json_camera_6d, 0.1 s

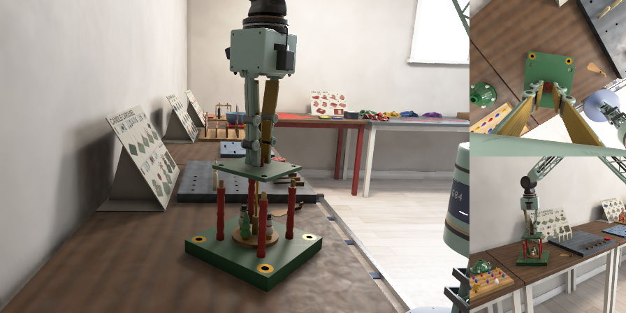R 50 -8 727, -4 97 23, 64 -15 75, 25. Camera 381, 3 -97 -22
{"arm": {"position": [0.050, -0.008, 0.727], "rotation": [-0.766, -0.175, 0.618, 0.641, -0.152, 0.752], "gripper": 0.025}}

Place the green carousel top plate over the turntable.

{"arm": {"position": [0.050, -0.003, 0.729], "rotation": [-0.766, -0.175, 0.618, 0.641, -0.151, 0.752], "gripper": 0.017}}
